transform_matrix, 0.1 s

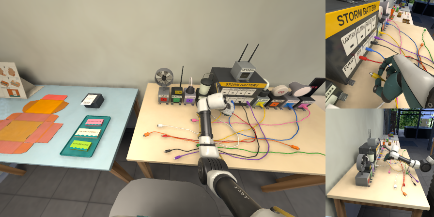R 600 -334 52, 47 0 -88, 0 -100 0, 2, tips 20 34 107, 21 57 109, 6 45 62, -10 43 56, -22 42 51. Base. Camera 95 1 582, 67 6 -74, 8 -100 -1
matrix: 0.884 -0.003 0.467 0.600 -0.002 -1.000 -0.002 -0.334 0.467 0.001 -0.884 0.052; gripper: 0.002; thumb: 0.020 0.034 0.107; index: 0.021 0.057 0.109; middle: 0.006 0.045 0.062; ring: -0.010 0.043 0.056; little: -0.022 0.042 0.051
base: 0.000 0.000 0.000

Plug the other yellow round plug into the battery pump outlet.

matrix: 0.884 -0.003 0.467 0.601 -0.002 -1.000 -0.003 -0.335 0.467 0.002 -0.884 0.052; gripper: 0.000; thumb: 0.021 0.045 0.102; index: 0.021 0.046 0.102; ring: -0.011 0.044 0.055; little: -0.021 0.042 0.051
base: 0.000 0.001 0.000
